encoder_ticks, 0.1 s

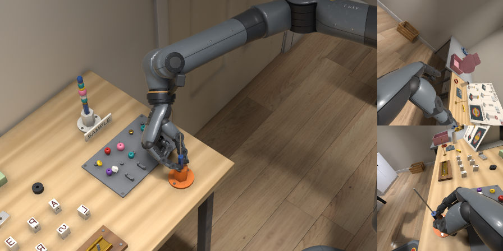R joints 67 41 -64 80 121 -67 5, 535 18 58, -71 27 -65, 54 80 -25, 0, tips 18 35 123, 24 56 124, 6 45 64, -14 43 56. L joints -34 27 98 137 -97 88 -85, 246 505 343, 95 -18 -27, -7 -92 39, 96, tips 17 13 122, 29 -106 123, 6 -107 125, -18 -107 121. Torso joints 531. Base. Camera 293 724 1099, 19 -60 -77, -96 -30 0
2806,2516,1321,2955,3426,1291,2106,0,18,35,123,24,56,124,6,45,64,-14,43,56,1666,2359,3164,3609,944,3051,1082,96,17,13,122,29,-106,123,6,-107,125,-18,-107,121,531,0,0,2048

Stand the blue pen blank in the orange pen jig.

2807,2516,1321,2955,3426,1290,2107,0,19,37,122,25,61,125,6,45,65,-14,43,57,1666,2359,3164,3609,944,3051,1082,96,17,13,122,29,-106,124,6,-107,125,-18,-107,121,531,0,0,2048
